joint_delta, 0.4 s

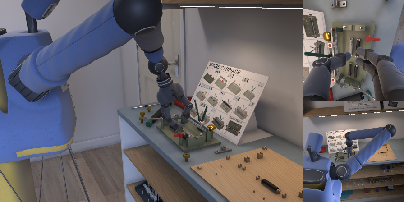R joints 127 46 -120 138 -65 -6 -13, 621 -191 97, 35 8 -93, -91 -19 -36, 12, tips 0 -18 177, 15 17 179, -15 16 179. Torso joints 588. Base. Camera 322 -1454 597, 13 94 -30, 99 -16 -5

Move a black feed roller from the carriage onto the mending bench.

R471500481501513456493501t500500500i500501500m500500500 B500500500
